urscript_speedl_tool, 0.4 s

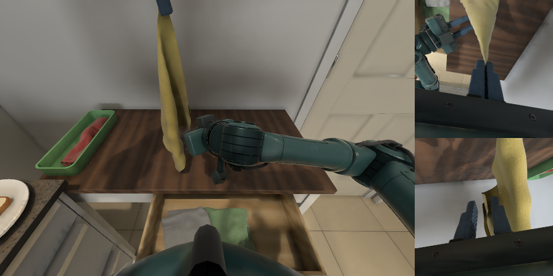R -36 287 343, -43 51 75, -87 0 -50, 21. L -76 20 376, 21 97 10, -6 -9 99, 2. Base. Head 0 42. Camera 1280, 0 67 74, 100 0 0

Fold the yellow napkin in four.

speedl(in_tool([-0.001, -0.001, 0.018, 0.00, 0.00, 0.00]), a=5) # right
rq_move(206) # right
speedl(in_tool([0.000, 0.000, 0.000, 0.00, 0.00, 0.00]), a=5) # left
rq_move(248) # left
set_base([0.000, 0.000, 0.000])
set_head([0.00, 0.00])
